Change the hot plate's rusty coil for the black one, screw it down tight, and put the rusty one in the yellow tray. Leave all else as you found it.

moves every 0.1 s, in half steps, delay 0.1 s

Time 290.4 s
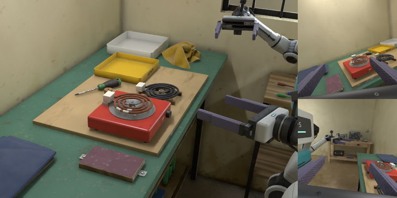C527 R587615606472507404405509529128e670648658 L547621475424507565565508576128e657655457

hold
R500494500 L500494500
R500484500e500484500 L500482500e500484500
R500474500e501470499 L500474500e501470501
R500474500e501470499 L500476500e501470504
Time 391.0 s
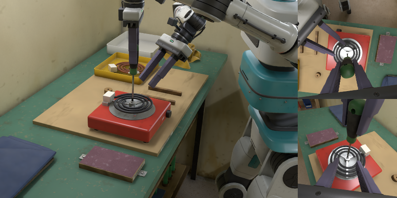C527 R503640548441571462447500584050e541604648 L493618542502600499467500406032e539557485

L499504499500618500500
L500504500500618500500e496512496
L500504500500620500500
L500504500500620500500e496512493
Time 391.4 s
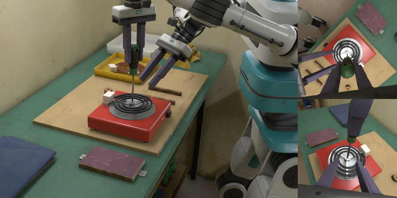C527 R503640548441571462447500584050e541604648 L493618542500600497402499478032e538559484

L499504499500618500500
L499504499500618500500e497510491
L499504499499618499500
L500504500499618499500
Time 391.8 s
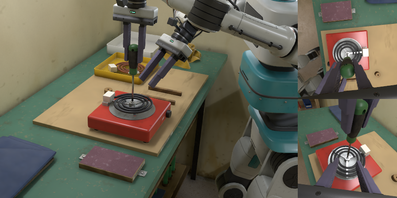C527 R503640548441571462447500585050e541604648 L493618542498600498415499553032e538561483

L500504500500618500500e497510491
L501504499500618500500
L500504500500618500500
L500504500499618499500e496514496
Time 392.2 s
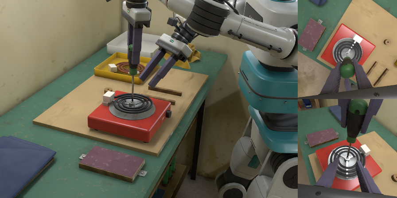C527 R503640548441571462447500584050e541604648 L493618542497600500500500600032e537564481

L500504500499616499500
L500504500500606500500
L500504497500566500500e499504499
L499504499500524500500
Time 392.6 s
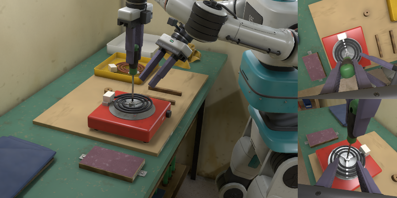C527 R503640548441571462446500584050e541604648 L493618542498600502564500577032e536566480

hold
hold
L500496500500490500500
L500486500500476500500
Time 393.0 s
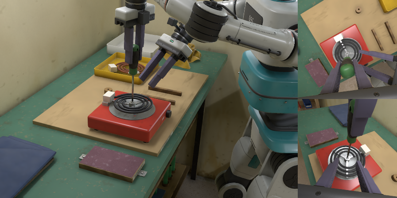C527 R503640548441571462447500585050e541604648 L493618542498600502567499574032e537566480

L500482500500446500500
L501484499499416499500
L501492499499396499500e505482506
L500496500499386501500e505480506
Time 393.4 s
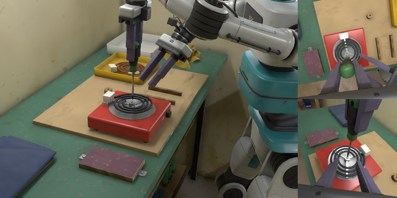C527 R503640548441571462447500584050e541604648 L493615542498600501524500597032e537563482

L500500500499384501500
L500500500500382500500e504488507
L499500499500382500500
L501498499500382500500e504486507
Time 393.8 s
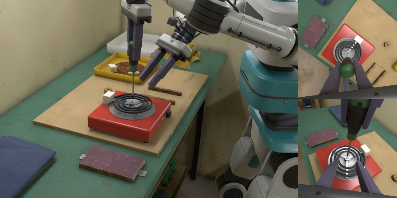C527 R503640548441571462447500584050e541604648 L493615542498600498432500573032e538561483

L503498500500382500500
L500500500500382500500e505486506
L500500500500382500500
L500500500500382500500
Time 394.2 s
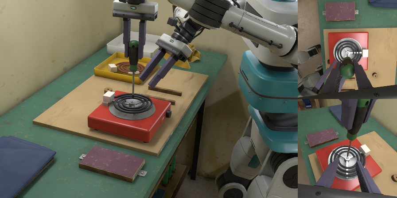C527 R503640548441571462447500584050e541604648 L493615542500600497400500492032e539558485

L501500501500382500500e507488504
L501500501500382500500
L501498501500380500500e507484504
L500498500500380500500
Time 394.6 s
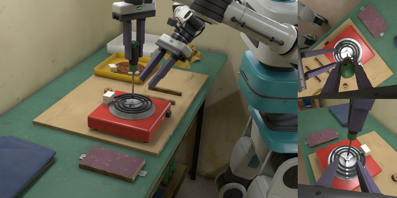C527 R503640548441571462447500585050e541604648 L493615542502600498435500424032e540555486

L500498500500382500500
L500500500500382500500e509484497
L500500500500382500500
L501500501501384501500e511480498
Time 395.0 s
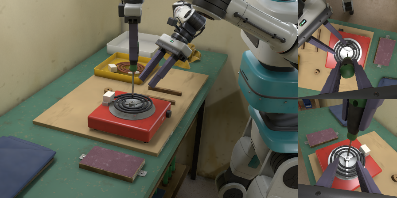C527 R503640548441571462446500584050e541604648 L493615542503600500519499402032e541552486

L500500500501390501500
L499498499501404499500
L499498501501442499500
L500500500500480500500
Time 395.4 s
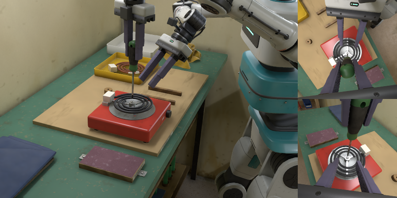C527 R503640548441571462447500584050e541604648 L493615542502600502581500441032e543549485

hold
L500500500
L500502500500500500500
L500512500500492500500e500496503
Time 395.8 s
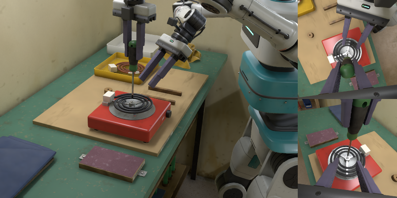C527 R503640548441571462447500584050e541604648 L493615542501600502583500445032e543549485

L500524500499492499500
L500520500500516500500
L500512500500550500500
L500506500500582500500e492516500
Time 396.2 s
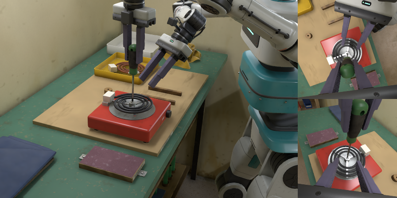C527 R503640548441571462446500584050e541604648 L493618542502600502575500434033e542551485

L500506500500606500500
L499508499500618500500e490520498
L499508499500620500500e492518500
L499508499500620500500e492518497
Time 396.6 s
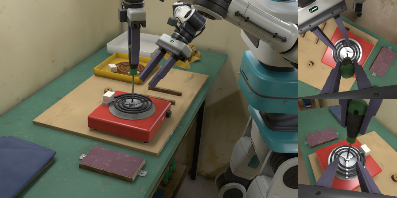C527 R503640548441571462447500584050e541604648 L493618542502600500501500400032e540554485

L500508500500620500500e492516497
L499508499500620500500e493516496
L499508499500620500500e495516494
L499508499500620500500e495516491
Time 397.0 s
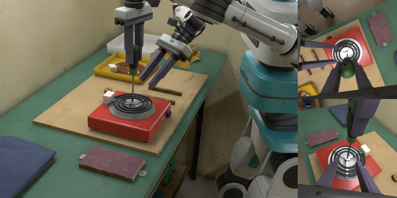C527 R503640548441571462447500585050e541604648 L493618542501600498416499446032e539557485

L499508499500620500500e493516493
L499508499500620500500e495514491
L500508500500620500500e495516491
L500508500500620500500e495516491
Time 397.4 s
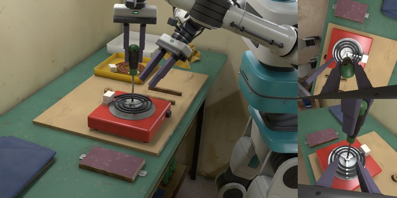C527 R503640548441571462447500584050e541604648 L493618542498600498402499521032e538560483

L499508499499618499500e495516491
L499508499499598499500e496514493
L500508500500572500500
L500508500500542500500
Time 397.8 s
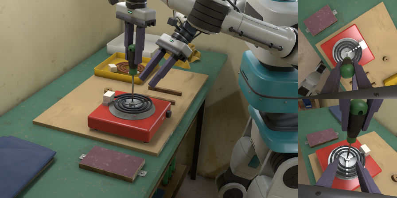C527 R503640548441571462447500584050e541604648 L493618542497600499441499580032e538562482

hold
L500508500499508499500
hold
hold
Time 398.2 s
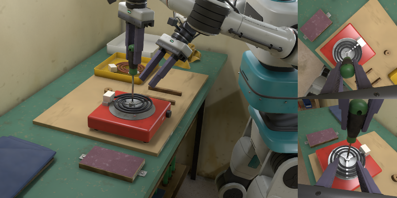C527 R503640548441571462447500585050e541604648 L493618542498600499443499582032e538562482

R494490511492510497500 L500496500500496500500
R486478524483520494500 L500486500500484500500
R479464539473532489500 L500476500500464500500
R473452550465542486500 L500470503503444503500
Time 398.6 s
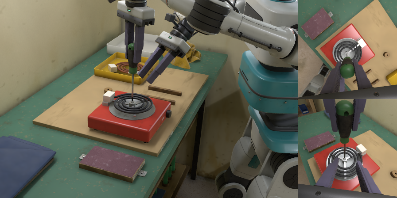C527 R500635553439569463460513591050e543605652 L493616542498600499432499573032e538561482

R469448554460548483500 L494466508511424506500e510474493
R469448554460550483500 L488466517518406510500e515472483
R468448557460550483500 L482476522528400512500e512482469
R468448557460550483500 L479488528535400514500e513492458
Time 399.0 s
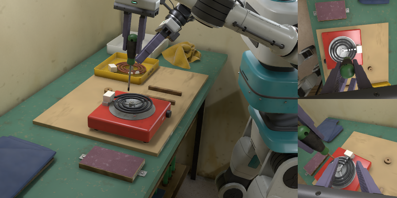C527 R493622567433566466503548588050e548605658 L490609546486598510401485505032e540556479

R466450557460550483500 L476498530542400510500e514498454
R464452553460550483500 L476502530548402507500e513502455
R457458548460550483500 L478504529554404502500e511506454
R449466539461548485500 L478506529557406496500e511508459
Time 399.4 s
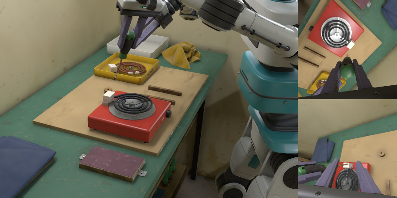C527 R486613577430565470535567565050e550604661 L485609552469591526420490441032e543556469

R440478532462548483500 L478508529563410491500e508510465
R434486523464546485500 L478506529565414488500
R447492514471536489500 L481504529567420484500
R463498507480524494500 L482504528568426482500
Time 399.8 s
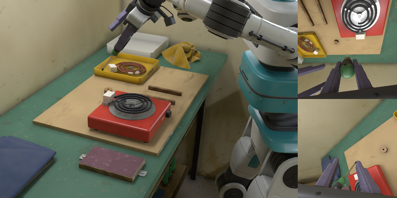C527 R472610582429566476561575528050e547605657 L480611559452576544480539410032e545559462

R480500505492512497500 L481502526571430480500
R493500501497504500500 L482504528576434476500e489564477
L481504526580438471500e484598477
R500500500 L479504525585440467500e486606483
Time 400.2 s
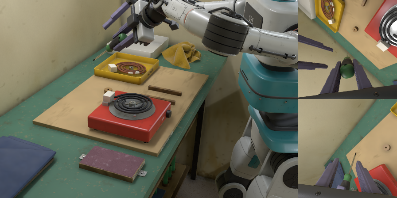C527 R470610583429566477562575523050e546606655 L476612564441560555524577441032e543572457

L481500523586444463500e492602488
Re501500501 L485500522585450459500e496598496
L488500517575460460500e501604504
L491502511562470467500e507614513
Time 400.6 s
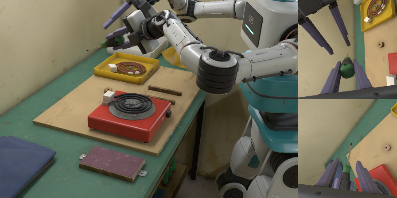C527 R470610583429566477562575523050e546606655 L473612569434542563559580508032e542595456

L494500505537480479500e507584516
L497500503514492492500
hold
hold
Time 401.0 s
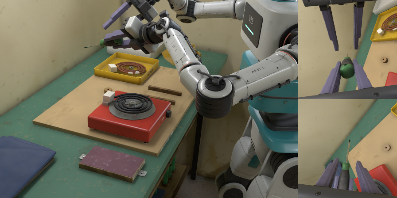C527 R470610583429566477562575523050e546606655 L472612570433537564565571527032e543605458

R487512495501500499500
R473522492
R464532490501500499500
R461538490501500499500
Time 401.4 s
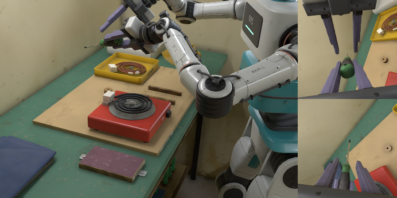C527 R465614582429567477563574524050e545607653 L472612570433538564565571527032e543605458

R468532489
R480520494
R492508497
hold
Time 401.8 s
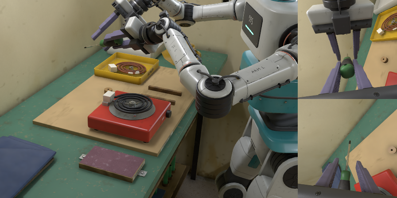C527 R460619580430568478563574525050e544609651 L472612570433538564565571527032e543605458

hold
R500498500500500500460
R499500501500500500460
R497500500500500500460
R500500500
R501498499500500500464
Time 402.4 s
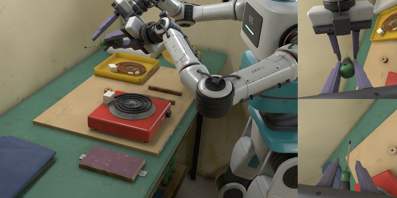C527 R460619580430568478563574524025e544609650 L472612570433538564565571527032e543605458

hold
R500500500
hold
hold
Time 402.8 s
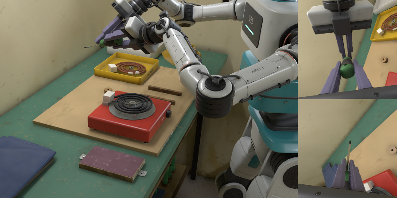C527 R460619580430568478563574524005e544609650 L472612570433538564565571527032e543605458

hold
hold
hold
L501500499500500500519
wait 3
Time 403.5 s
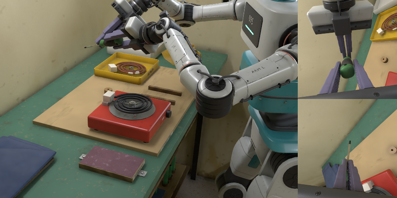C527 R460619580430568478563574525005e544609650 L472612570433538564565571527051e543605458

L507496493500500500508
L520490481e512516486
R498498504504496502500 L538478464500500500507e522530477
R494496514511486503500 L555468448e532538467
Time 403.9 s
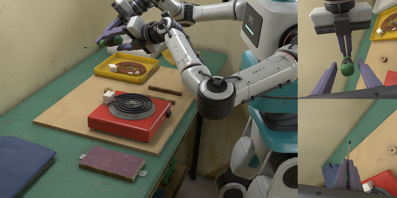C527 R460619580430568478563574525005e544609651 L475610567433538563565571527066e545609455

R488498525518472505500 L566464438500500500504e539540463
R483504532527460508500 L569462436e541540465
R483514535534454510500 L560466444e533534477
R485526531536450510500 L545476460e523526487
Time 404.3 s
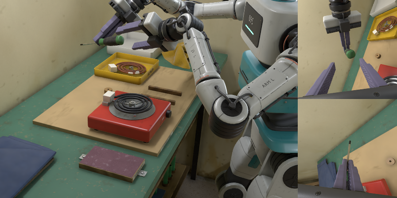C527 R457620586433569473551570551005e547606656 L489602553432537564565571527070e554617448

R486538526536450510500 L525486477e513516493
R491546522536450510500 L509496492
R494554520538448511500 L501500499
R494558517538448511500
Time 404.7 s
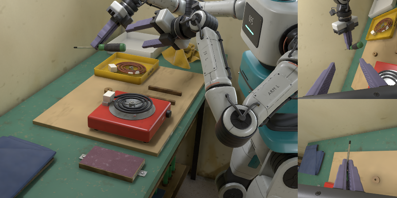C527 R454630592440573467515551585005e549606660 L494600549433538564565571527070e555619447

R495562515536448510500
R497562514536448510500
R495564515538448511500
R495566515538450511500
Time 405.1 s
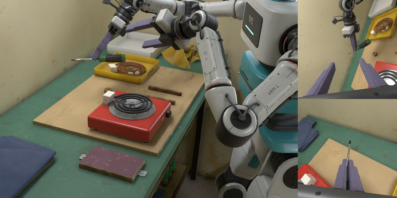C527 R453642595446577466481528594005e549607660 L494600549433538564565571527070e555619447

R495576515535452511500
R497592514534454510500
R497596511525466506500
R498584504511484503500
